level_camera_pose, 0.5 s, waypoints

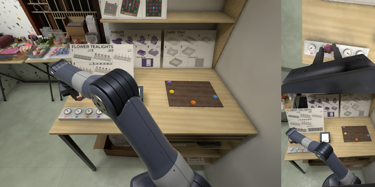R -336 514 482, -9 97 23, 92 -1 40, 30. Base. Head -6 45. Camera 632, 0 71 71, 100 0 0
R416628371491597523592499540030 B500500500 E500500

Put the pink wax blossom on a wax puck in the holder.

R394634365488597522587500549027
